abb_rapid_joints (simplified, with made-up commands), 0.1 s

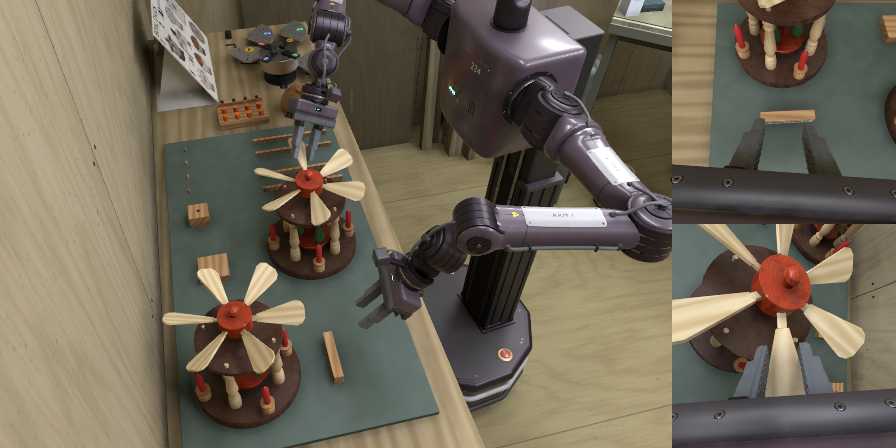R joints 109 50 -102 120 -50 -4 -117, 509 -47 241, 42 47 -78, 87 3 49, 30. L joints 105 90 -103 113 -54 -4 -83, 529 379 196, 59 -16 -79, -26 -96 0, 37. Torso joints 771. Base. Camera 810 979 1127, -24 -65 -72, -94 35 0
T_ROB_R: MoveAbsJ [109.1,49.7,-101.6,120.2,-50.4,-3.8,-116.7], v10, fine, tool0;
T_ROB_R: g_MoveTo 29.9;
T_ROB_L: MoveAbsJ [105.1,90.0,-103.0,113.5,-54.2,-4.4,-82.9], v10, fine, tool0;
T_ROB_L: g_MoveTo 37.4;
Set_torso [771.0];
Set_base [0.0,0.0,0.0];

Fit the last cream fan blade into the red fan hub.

T_ROB_R: MoveAbsJ [108.6,48.0,-101.5,119.6,-50.2,-4.6,-115.9], v80, fine, tool0;
T_ROB_R: g_MoveTo 0.0;
Set_base [-0.2,0.0,0.0];
